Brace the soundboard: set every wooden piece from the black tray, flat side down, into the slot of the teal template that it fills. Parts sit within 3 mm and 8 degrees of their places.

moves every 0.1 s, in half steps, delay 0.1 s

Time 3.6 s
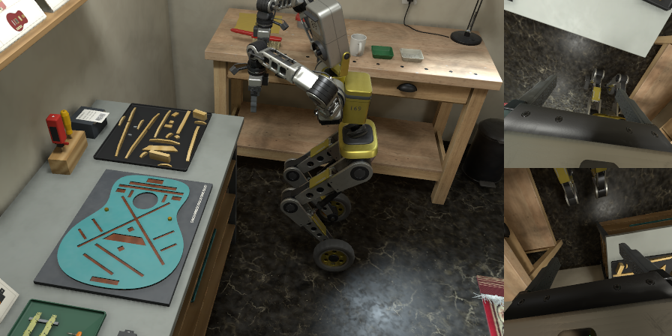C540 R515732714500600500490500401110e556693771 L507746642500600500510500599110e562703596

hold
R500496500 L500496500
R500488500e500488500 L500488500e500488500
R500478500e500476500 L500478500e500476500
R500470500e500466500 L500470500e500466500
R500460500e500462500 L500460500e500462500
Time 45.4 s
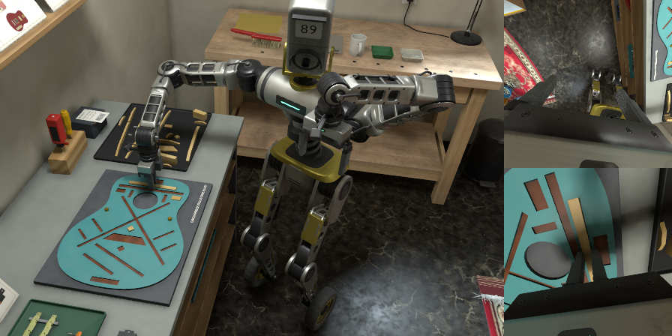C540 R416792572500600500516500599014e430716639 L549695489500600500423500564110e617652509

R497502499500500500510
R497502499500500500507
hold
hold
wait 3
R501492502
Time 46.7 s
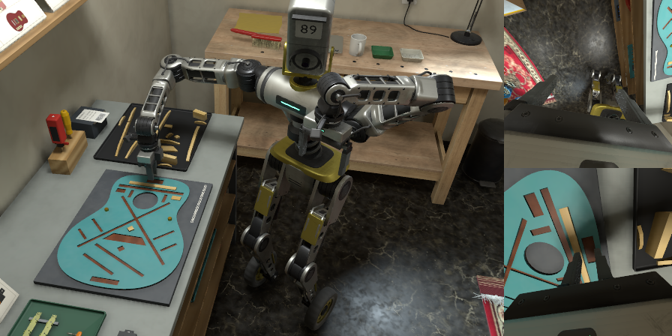C540 R416784582500600500516500599027e432712650 L549695489500600500423500564110e617652509

R499490597
R500496599500502500500
R499500601
R499500601
R501500601
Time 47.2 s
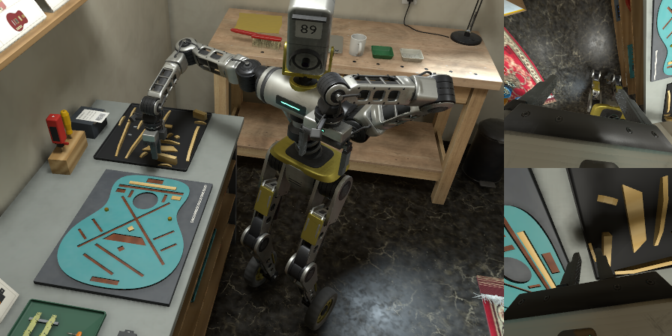C540 R415783609500600500517500599027e445705671 L549695489500600500423500564110e617652509

R500500599
R498500600e556480549
R499502601500502500500e559484546
R499502601e558480539
R498500600e554484533
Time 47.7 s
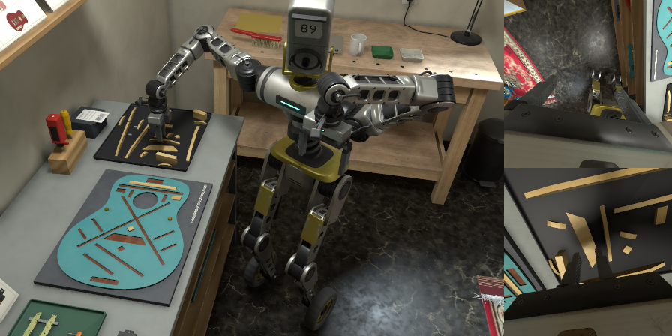C540 R415783637500600500518501598027e461699685 L549695489500600500423500564110e617653509

R498498600
R498500600
R501506596502502499500
R500512588
R499518574e521504509
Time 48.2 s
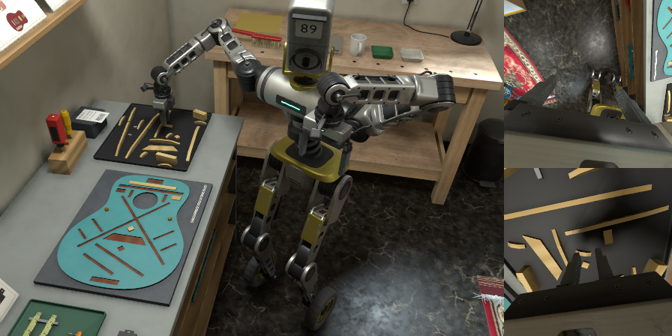C540 R415784664500600500519500598027e473695691 L549695489500600500423500564110e617652509

R500520554
R500512528
R499504509
hold
hold
R500520500500498500500
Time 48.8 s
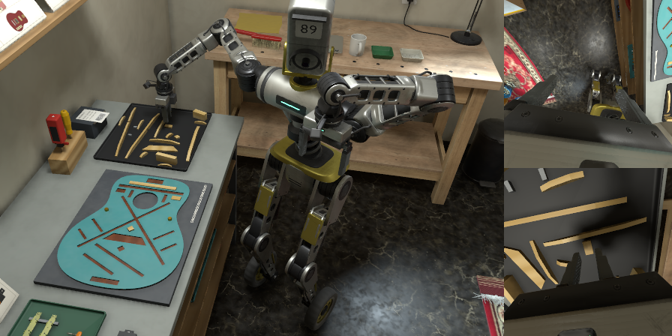C540 R415787671500600500519500598027e474696691 L549695489500600500423500564110e617652509

R502540499
R502538499500498500500
R500526500
R500516500
R500508500
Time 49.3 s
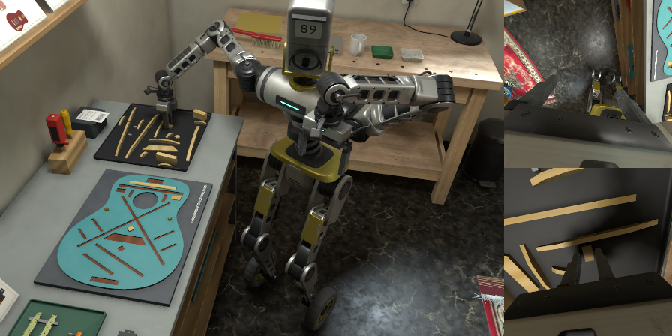C540 R415795671500600500517500598027e471698690 L549695489500600500423500564110e617652509

R500504500
hold
hold
R502500499500500500473
hold
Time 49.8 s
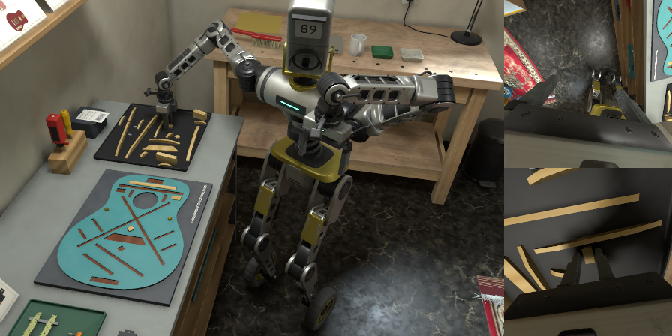C540 R415796671500600500517500598019e470698690 L549695489500600500423500564110e617652509

R501500502
hold
hold
hold
R500480500
R499462496e516496507
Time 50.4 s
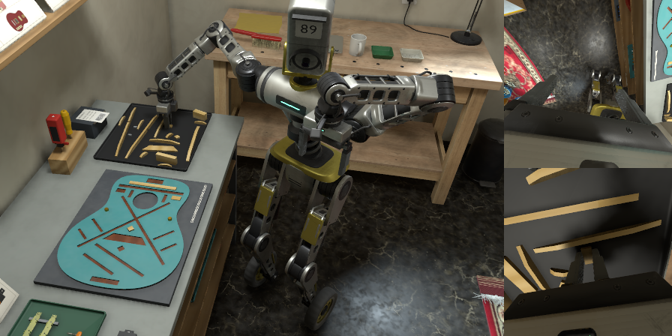C540 R415795671500600500517500598017e471698690 L549695489500600500423500564110e617652509

R494452474
R487450449
R482460427
R478474412
R476486406e449516475
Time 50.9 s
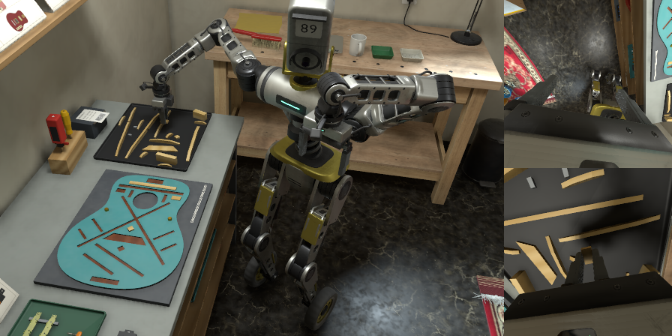C540 R412783659500600500517500598017e468696688 L549695489500600500423500564110e617652509

R475496404e449524473
R477500402
R477500402
R475500403
R475500403
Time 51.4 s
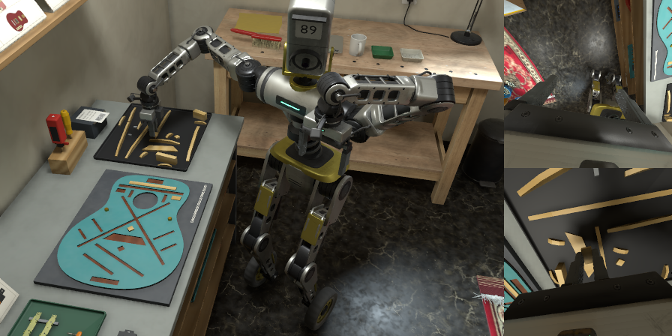C540 R405782632500600500517500598017e452702678 L549695489500600500423500564110e617653509

R477500404
R475500404498498501500
R475500404
R477500402
R477500402
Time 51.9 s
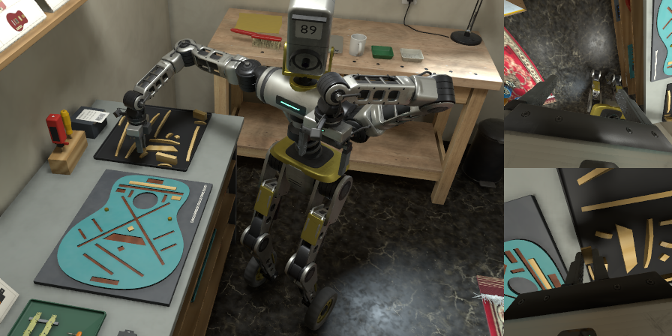C540 R399782605500600500516500599017e437709660 L549695489500600500423500564110e617653509

R475500404e458514415
R475500404
R475500404500500500500
R479510407504500499500
R480520416507500495500
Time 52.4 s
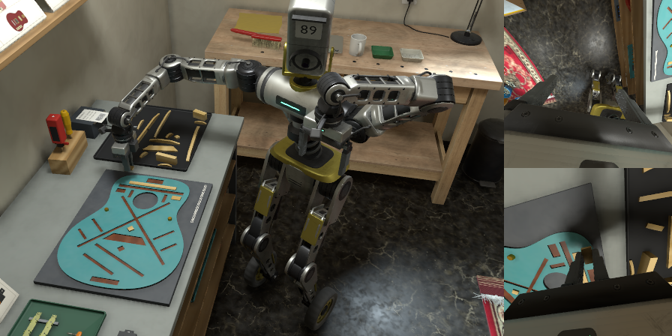C540 R392783578501600500517499599017e428713635 L549695489500600500423500564110e617653509

R484532431509500494500
R489538451507498495500
R494530474
R498518494500500500500
hold
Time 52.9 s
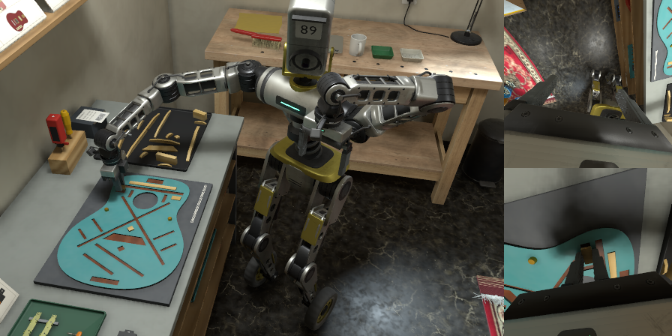C540 R389790564505600506516493599017e428718617 L549695488500600500423500564110e617653509

hold
R500500500
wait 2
R500504500502500499500
R500508500
R497508497
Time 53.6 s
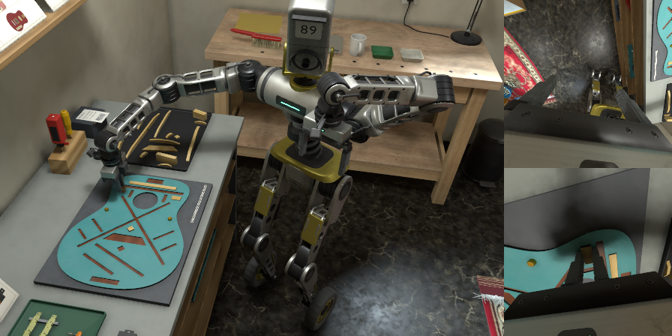C540 R389791564505600506516493598017e428719616 L549695489500600500423500564110e617653509

R494504496
R496500495499500503500
R497500497498500505500
R497502499492500507500
R500504500487500510500
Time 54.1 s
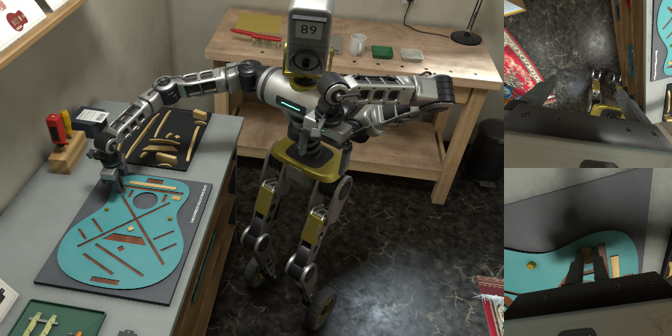C540 R388792564504600506516494598017e428719618 L549695489500600500423500564110e617653509

hold
R500502500496500501500
hold
hold
R500502500500500500510
